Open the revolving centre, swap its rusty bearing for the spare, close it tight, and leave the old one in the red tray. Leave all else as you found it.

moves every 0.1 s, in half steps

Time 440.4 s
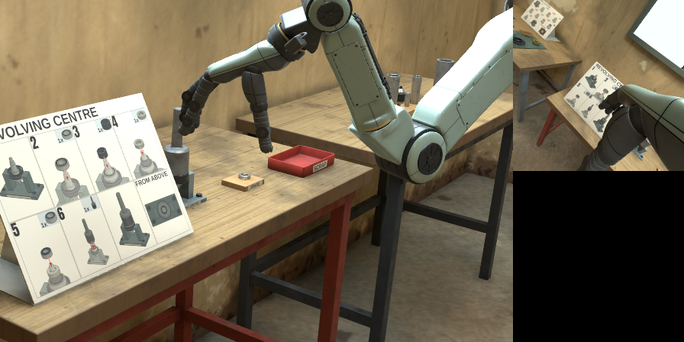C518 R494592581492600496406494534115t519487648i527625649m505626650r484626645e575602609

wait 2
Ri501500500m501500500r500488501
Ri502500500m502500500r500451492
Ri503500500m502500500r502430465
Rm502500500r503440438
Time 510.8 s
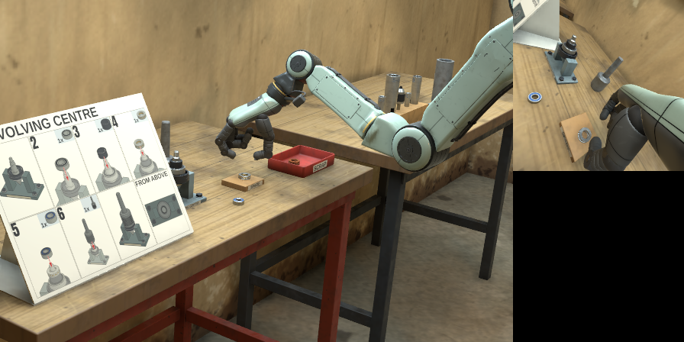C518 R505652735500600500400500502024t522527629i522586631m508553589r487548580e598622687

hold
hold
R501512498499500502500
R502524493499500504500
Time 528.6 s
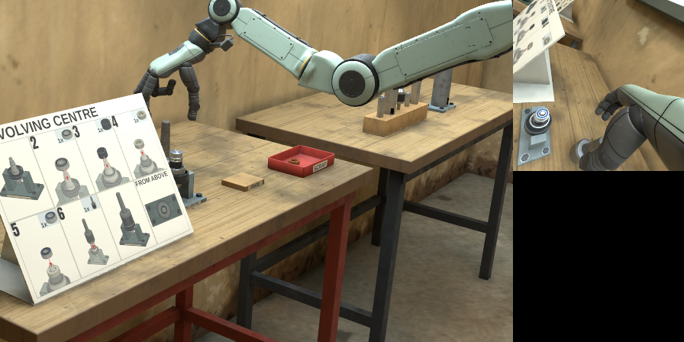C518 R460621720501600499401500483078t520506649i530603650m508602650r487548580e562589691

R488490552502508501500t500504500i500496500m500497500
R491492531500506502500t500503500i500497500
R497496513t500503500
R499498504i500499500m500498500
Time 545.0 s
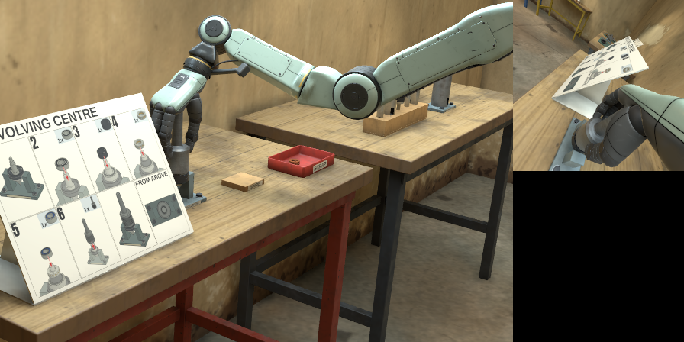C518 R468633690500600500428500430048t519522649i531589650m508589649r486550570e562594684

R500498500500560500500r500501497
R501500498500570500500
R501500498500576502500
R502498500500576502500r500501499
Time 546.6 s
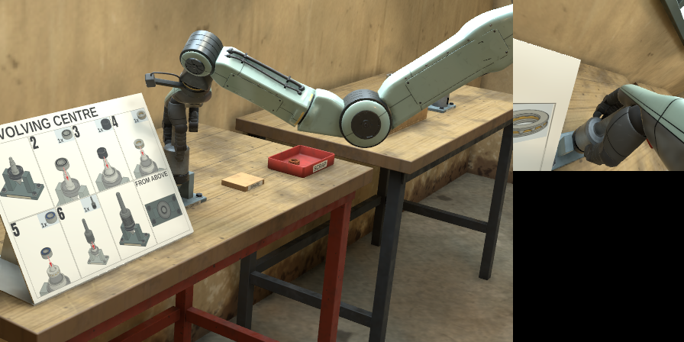C518 R468633690500600500477500597052t519520649i531591650m508592650r486551567e561601657

R500500500501482498500t500496500i500504500m500504500
R500500500500454500500t500494500i500506500m500506500r500498505
R500500500500432500500t500496500i499504500r500497507
R502502500500422500500m500502500r500497508
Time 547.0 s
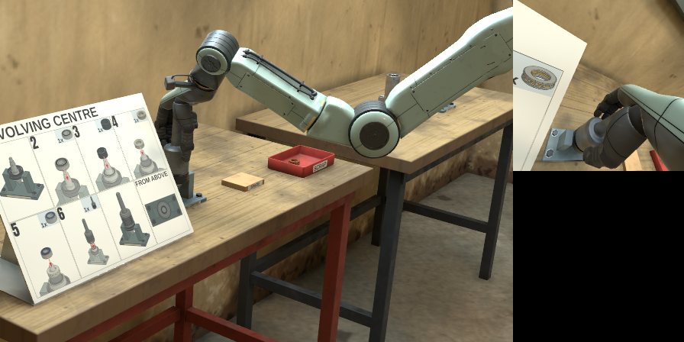C518 R468633690501600501442500582063t519515649i531596650m508597650r487549573e566607659

R502500500500420500500r500499507
R502500500498420500500r500500505
R500502500498422500500r500500504
R500500500498424500500r500500502
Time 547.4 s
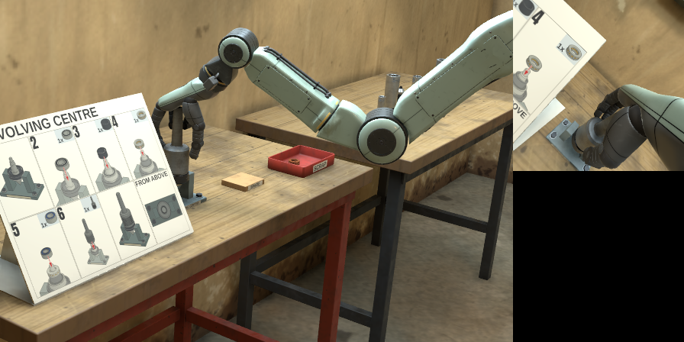C518 R468633690501600501406500535063t519515649i530596650m508597650r487548579e573612666

R500500500498426500500
R500500502498424500500
R500500502498424500500
R500500502498424500500
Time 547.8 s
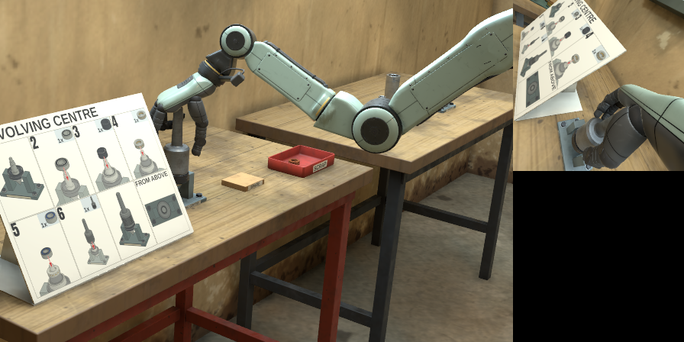C518 R468633690501600501402501478063t519515649i530596650m508597650r487548580e572609674

R500500502498424500500
R500500500498424500500t500501500i500499500m500499500
R500498500498430500500t500504500i500496500m500495500
R500498502498438500500t500505500i500495500
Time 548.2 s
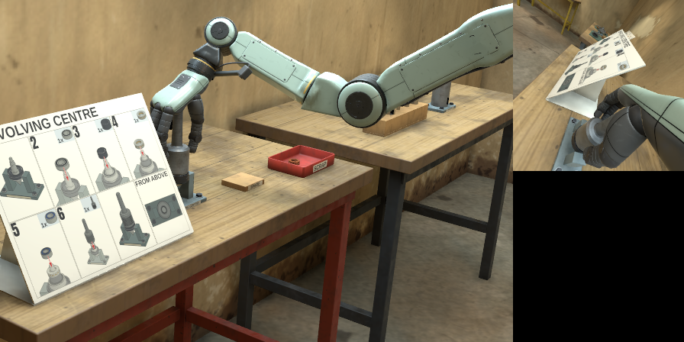C518 R468633690500600501424500435060t519516649i530595650m508596650r487548580e565598682

R500498500498444499500t500505500i500495500m500495500
R500498500498448499500t500504500i500495500m500495500
R500498500500456500500t500499500i500495500m500495500
R500500500500468500500i500495500m500495500
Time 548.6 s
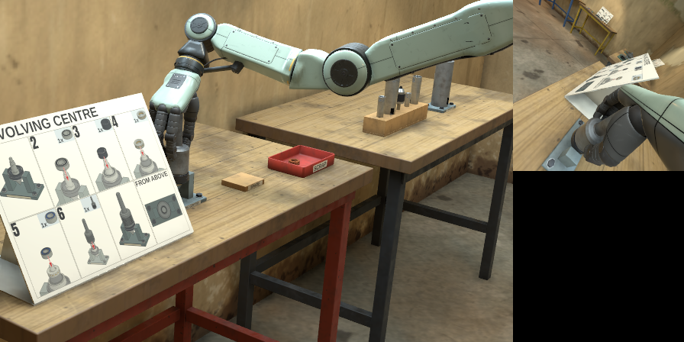C518 R468633690499600500455500411052t520519649i530590650m508590650r487548580e556583687

R502500500500492500500t500508499i500497499m500497499r500500499
R502500501500520500500t501518497i500494499m500495498r500500497
R502500501500538500500t502526495i499491498m500491497r500500496
R502498500500546500500i499490498
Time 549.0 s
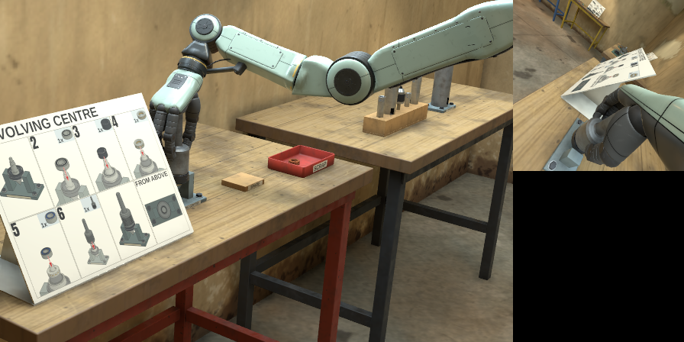C518 R468633690499600500447500415049t519521648i531589650m508589650r487548577e558587686

R500498500500550500500t503524496i499487498m500487497r500500496
R500498500500552500500
R502498500500562500500r500500497
R502500500500572500500r500501497
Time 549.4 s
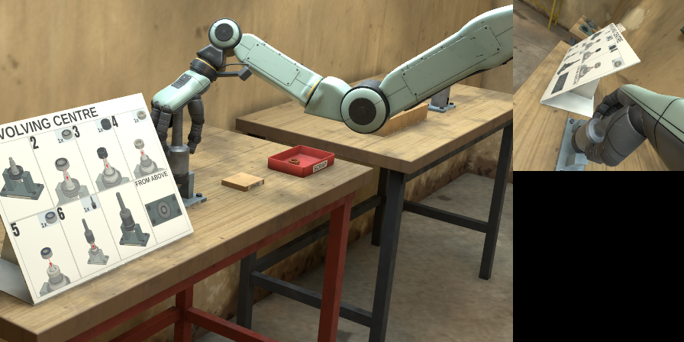C518 R468633690500600500413500450048t519522649i531589650m509589650r487548573e566601681

R501500498500576500500
R501500498502576500500t504523495m499487496r500501497
R501500498502574500500
R501500498500574500500r500501498
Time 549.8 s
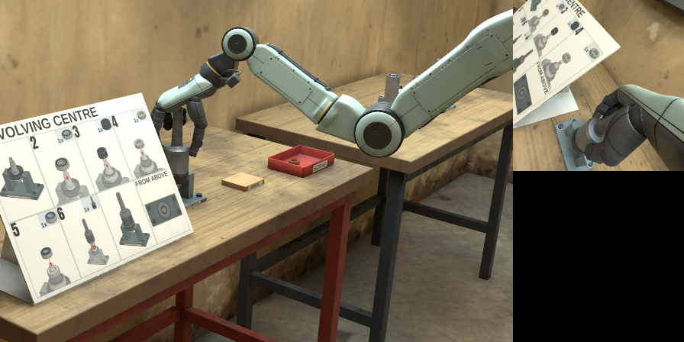C518 R468633690500600500400500506048t519522649i531589650m508589650r486549569e573610672

R501500498500574500500
R501500498501574498500
R501500498501576498500i498487497r500502499
R501500498501578498500
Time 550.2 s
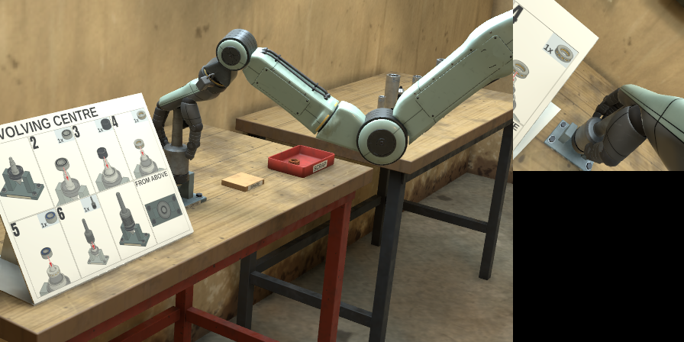C518 R468633690500600499420500559048t520522649i531589650m508589650r486551568e573612664

R501500498501578498500t501514498i499492499m500492498r500501500
R500500498501578498500t500502500i500498500m500499500r500499501
R500500498501578498500t499500500i501500500m500501500r500498501
R501500498501564498500t500499500i500501500
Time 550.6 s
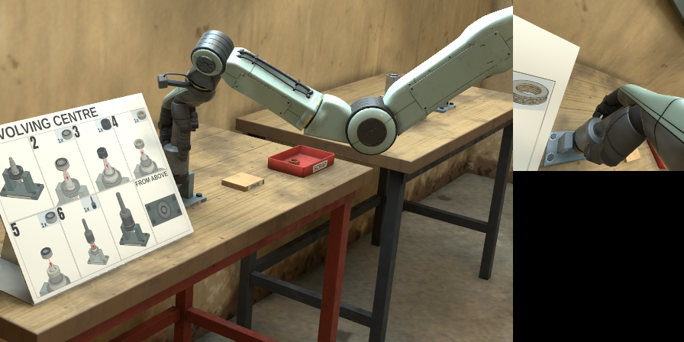C518 R468633690499600499465500594051t519520649i532590650m508591650r486550569e565605658

R501500498501544498500i500501500m500501500
R500498498501514498500t501499500i500501500m500501500
R500498498501482498500t501496500i500504500m500504500
R502500500500452500500t500494500i499508500m500507500r500499504
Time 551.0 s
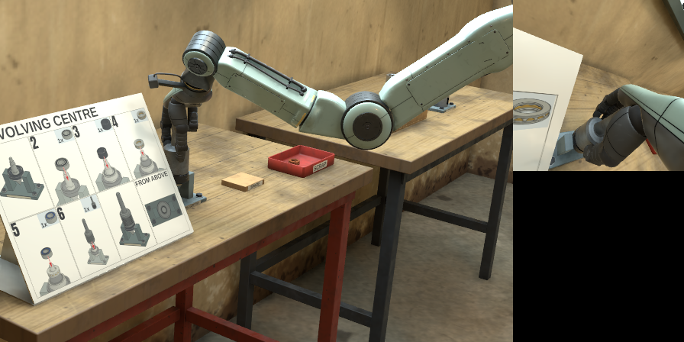C518 R468633690500600500467500594056t520518649i532593650m508594650r486550569e562602657

R502500500500432500500t500496500i499506500r500499507
R500500500500422500500i499502500m500502500
R500500500500420500500r500499506
R500502500500422500500t500501500r500500504
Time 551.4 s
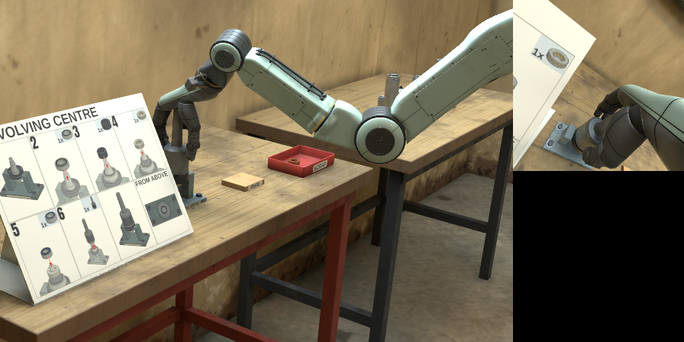C518 R468633690501600500425500566063t520515649i531597650m508597650r487549576e571610662

R500502500498424500500r500500503
R500500502498424500500r500500502
R500500502499424502500
R500500500498426500500
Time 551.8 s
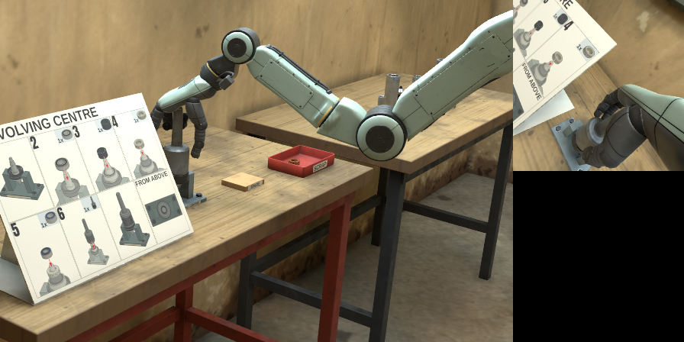C518 R468633690500600501400500507062t520516649i531597650m508597650r487548580e573611670

R500500500498426500500
R500500502498424500500
R500500502498424500500
R500498502498424500500m500499500
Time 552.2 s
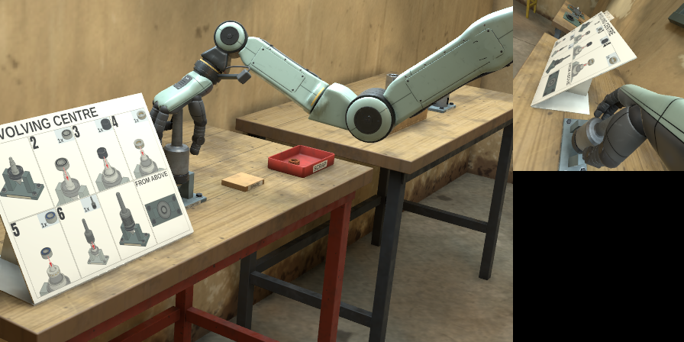C518 R468633690500600501413500451062t520516649i531597650m508597650r487548580e569605678

R500498500498430499500t500504500i500496500m500495500
R500498500498440499500t500505500i500495500m500494500
R500498500498444499500i500495500m500494500
R502500501498448500500t499504500i500494500m500494500
